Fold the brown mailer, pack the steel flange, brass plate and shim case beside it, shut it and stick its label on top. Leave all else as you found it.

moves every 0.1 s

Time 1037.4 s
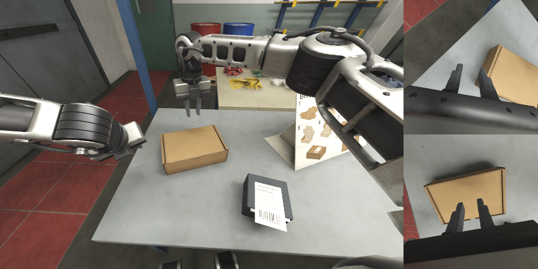C544 R490575355500600501596500528026e550519313 L445581319485584552587487547032e388510270 E492544

B478500500
B462500500
B449500500
B443500500
B442500500
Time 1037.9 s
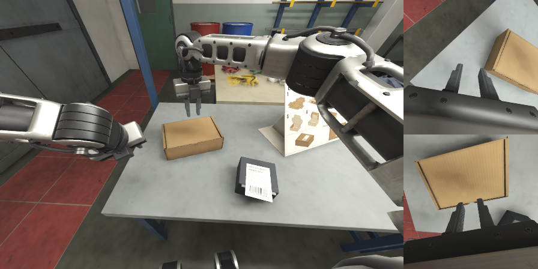C544 R490575355500600501596500528026e550519313 L445581319485584552587487547032e388510270 E492544

B446500500
B455500500
B469500500
B485500500
hold
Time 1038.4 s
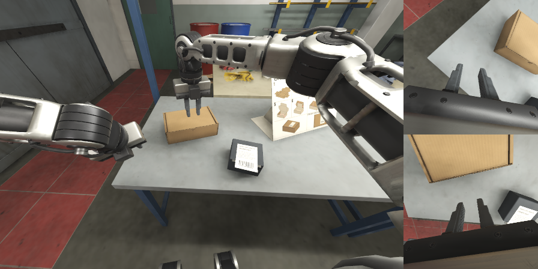C544 R490575355500600501596500528026e550519314 L445581319485584552587487547032e388510271 E492544

hold
hold
hold
hold
hold
hold
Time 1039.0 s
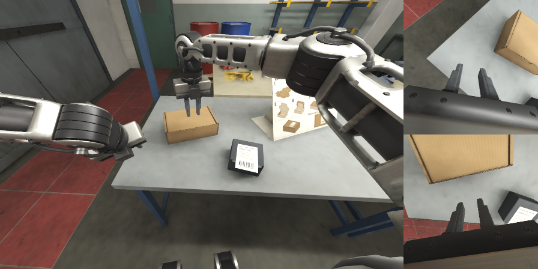C544 R490575355500600501596500528026e550519313 L445581319485584552587487547032e388510270 E492544

L501501499
L505504497498500498500
L511508494496501495500
L517512490494501491500e502504503
L524517485491501488500e503504505
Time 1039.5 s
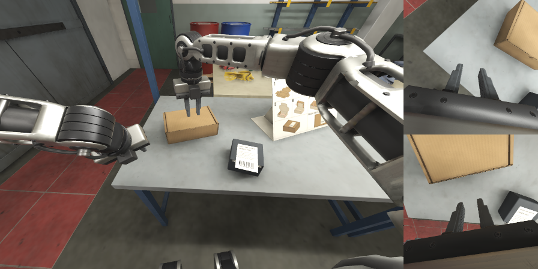C544 R490575355500600501596500528026e550519313 L449584316491588548587483547032e389512271 E492544

L531520479489500485500e504506507
L538521474486499482500e506509509
L544521469483499479500e507511510
L549518464481497477500e507513511
L554513459478495475500e508515512
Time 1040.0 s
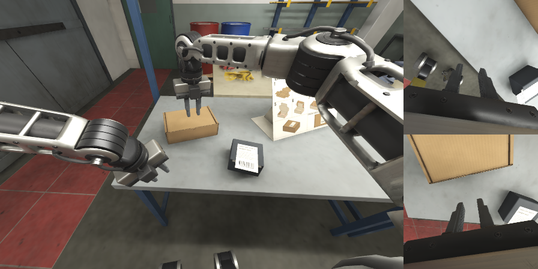C544 R490575355500600501596500528026e550519313 L470595302522595522577469556032e392516277 E492544

L558507456475493473500e509517512
L560499455473491471500e508518511
L561491456470488470500e508520511
L560482460468485470500e511523511
L558474467466482471500e511525510
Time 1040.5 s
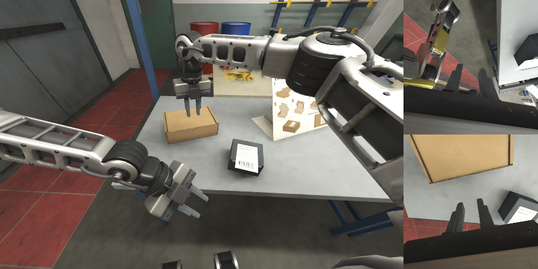C544 R490575355500600501596500528026e550519313 L502593279567573487547472584032e398526283 E492544

L554468475464480472500e513525510
L549465485462478473500e513529508
L543465497461476475500e513530507
L537467507461475477500e513529506
L530474517461473479500e514532504
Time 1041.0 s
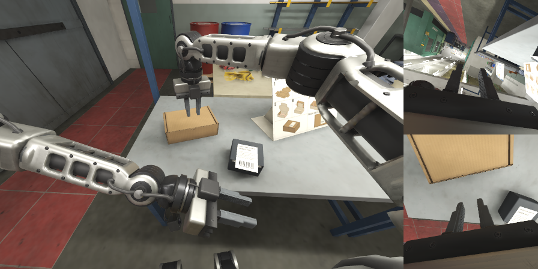C544 R490575355500600501596500528026e550519313 L526576273597523488505526597032e405539288 E492544

L522481523461473481500e515532502
L515490528462473484500e515530501
L509499531464473487500e515527500
L503508530466473490500e515527498
L498515527468474492500e515525497
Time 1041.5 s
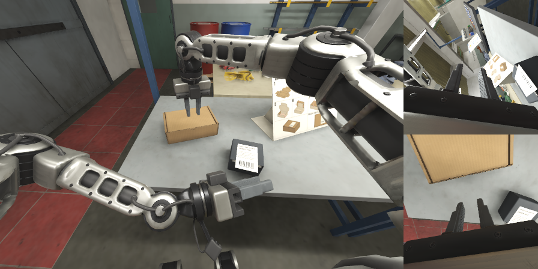C544 R490575355500600501596500528026e550519313 L534572287595502531481582554032e413554288 E492544

L495521523470475494500e515524497
L492525519473477496500e514521496
L490527514476479498500e513519495
L489527509479481499500e512517495
L489526505482483500500e511515496
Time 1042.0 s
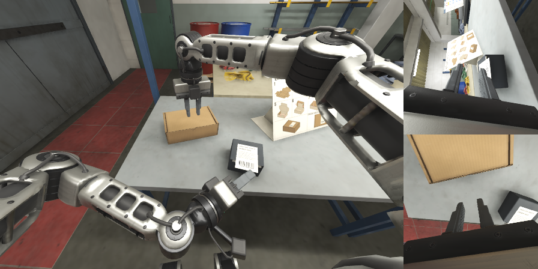C544 R490575355500600501596500528026e550519313 L529585296576518562476597500032e420565286 E492544

L490522502485485501500e510514496
L491518501488488501500e508510497
L492515499491491501500e506507497
L495511499494494501500e504505498
L497506499496497501500
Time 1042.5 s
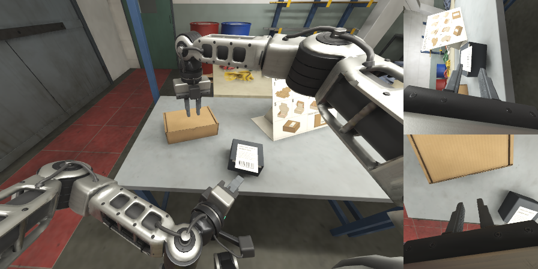C544 R490575355500600501596500528026e550519313 L525594297562533571478594476032e424571284 E492544

hold
hold
hold
hold
L509508514506500495497
L517516527510500491494
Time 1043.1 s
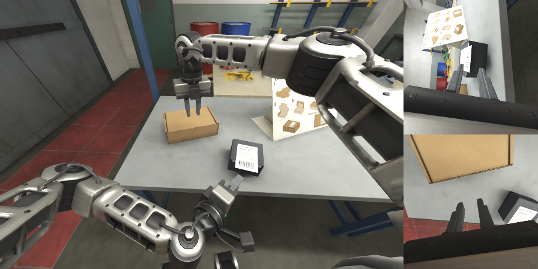C544 R490575355500600501596500528026e550519313 L527597301563528573482596479026e424572284 E492544

L521517532511500491500e512512495
L521512530509500492500e516508499
L518507525505500495500
L514502520502500498500
L508500512
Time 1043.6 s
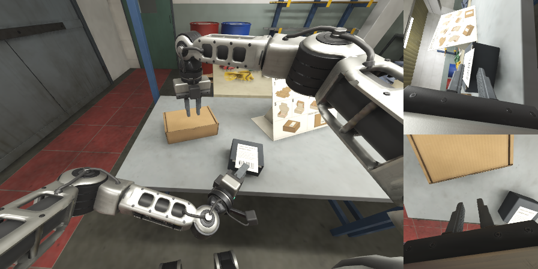C544 R490575355500600501596500528026e550519313 L536601314565514575491599489026e431575283 E492544

hold
hold
L500499500500500500474
hold
L500500500
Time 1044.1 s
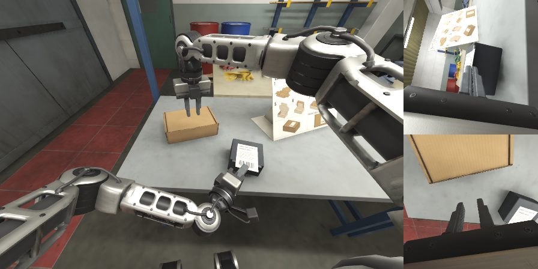C544 R490575355500600501596500528026e550519313 L536600314565513575492599490000e432575283 E492544

hold
L499503499
L497498495
L493491489
L488482482
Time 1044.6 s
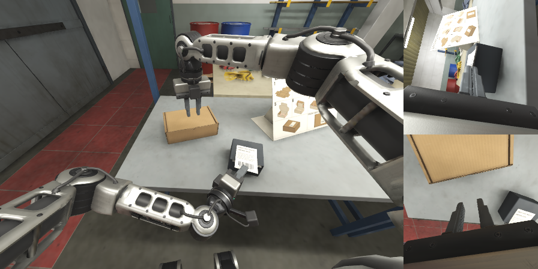C544 R490575355500600501596500528026e550519313 L534597311565514575492599489000e430575283 E492544

R500500502 L485478483
R498500515500501500500 L483479500500496501500e489490504
R496500529499502500500 L480483519500491500500e491489505
R496500531 L477485531500489500500
R498500517 L473486535500487500500
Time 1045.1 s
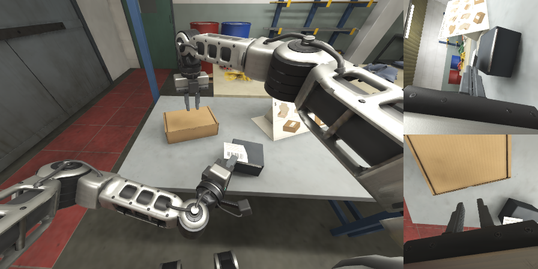C544 R489575365500600499596500526026e540521312 L524588317555514582492599488000e424570284 E492544

L470486538500485500500
L468489539500485500500e489491502
L465492539501485500500e488491501
L463496538501485500500e488493499
L462503536500485500500e489497497
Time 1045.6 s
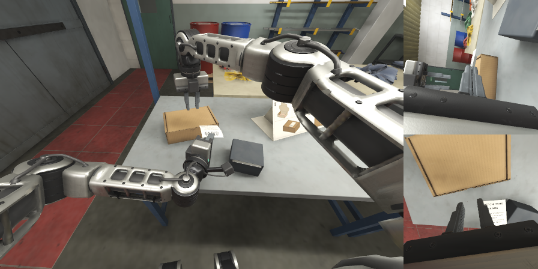C544 R489575365500600500596500526026e538522312 L505584338530514594496599487000e418566285 E492544

L461509534500485500500e490500496
L466512527500488500500
L482507514500493500500
R500500500 L495502504
hold
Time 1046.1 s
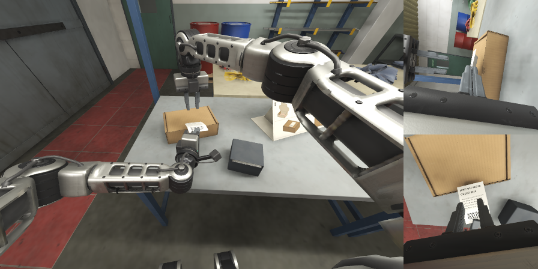C544 R489575365500600500596500526026e538522312 L494587347517514598497599486000e415566283 E492544

hold
B503500500
B514500500
B529500500
B543500500
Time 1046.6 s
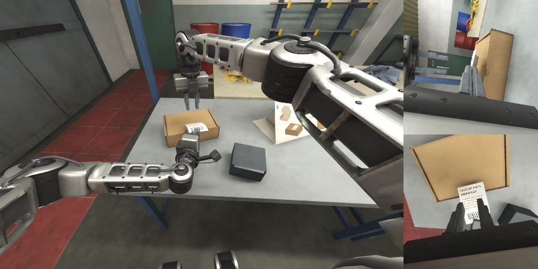C544 R489575365500600500596500527026e538522310 L494587347516514598497599486000e415566281 E492544

B552500501
B552500501
L500500500 B545500500
B532500500
B516500500
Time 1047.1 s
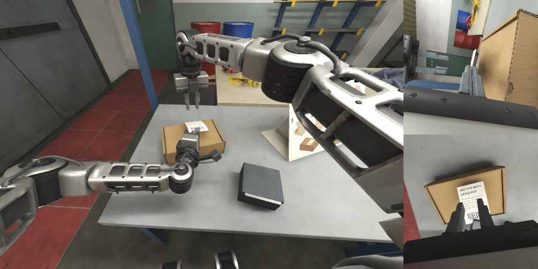C544 R489575365500600500596500526026e538522311 L494587346517514598497599486000e415566282 E492544

hold
hold
hold
hold
hold
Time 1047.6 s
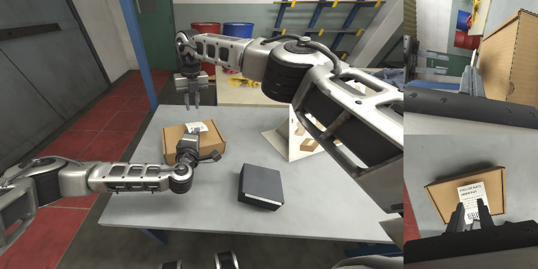C544 R489575365500600500596500526026e538522312 L494587347517514598497599486000e415566283 E492544

hold
R499521500 L499513498
R498541500500501500500 L498526497
R498552499 L499528496
R499549500 L500519496500501500500
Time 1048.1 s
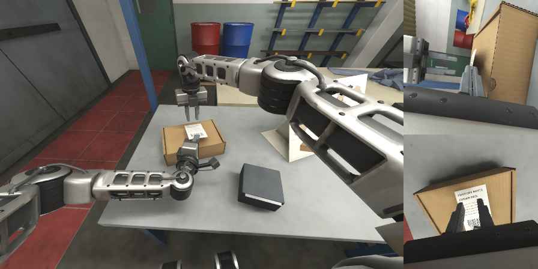C544 R489591365500600500597500526026e538529313 L494596345517514598497599486000e415570281 E492544

R500543499 L501511497
R500533499 L500504500500500500510
R500518500 L500500500
R501509500 L500499498
R501499499 L498499493
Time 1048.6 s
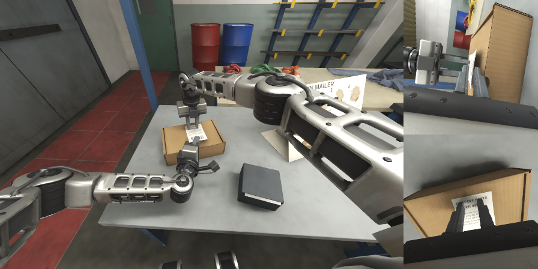C544 R488600365500600501597500526026e537535313 L494597344517514598497599487010e415572281 E492544

R502490496 L496499487499500500504e494500498
R505488483 L496498478e493501496
R507494471 L493498472500500500510e491502493
R507509476 L479493477e477496489
R504520488 L461491484500500500509e462487483
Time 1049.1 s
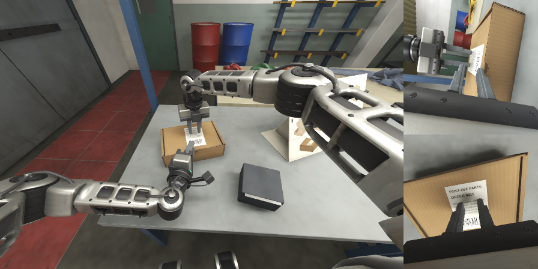C544 R491600356500600500597500526026e548532314 L487594333518513598498599487032e409571277 E492544

R500517496 L451487490e454480479
R500510499 L449486493500500500509e454476475
R500500498 L450487497e456474472
R501490496 L449488498500500500509e460472468
R504487484 L449487498
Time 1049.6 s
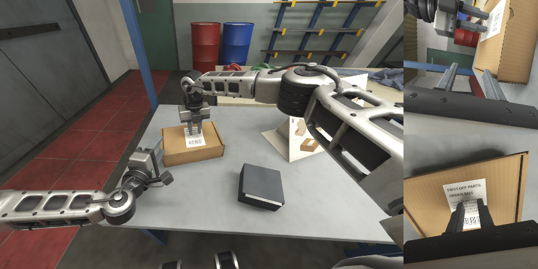C544 R491598354500600500597500526026e550532314 L460587330518514597497599486050e386558263 E492544

R508492471 L452486498
R507509476 L469491499
R503522489 L488497500
R501519497
R500511499
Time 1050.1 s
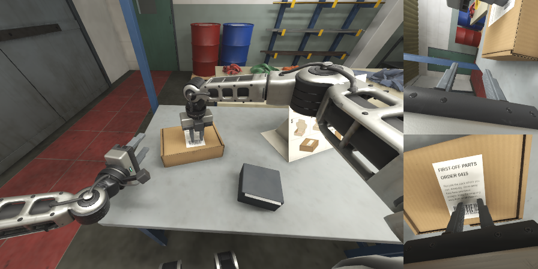C544 R493601347500600501597500525026e556531315 L449584330518514597497599487050e377551252 E492544

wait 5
L500501502
hold
hold
hold
R500494499
R502477499499500500513
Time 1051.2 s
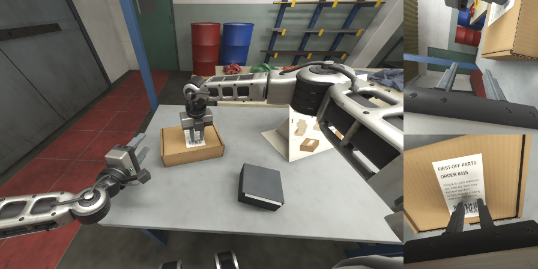C544 R494599346500600500597500526026e557531314 L449585330518514597497599486050e377551252 E492544

R511464503501500501500
R523464504501500503515
R532471506501499504500
R538479507502499504514e539488491
R541484507502500503500e540491488
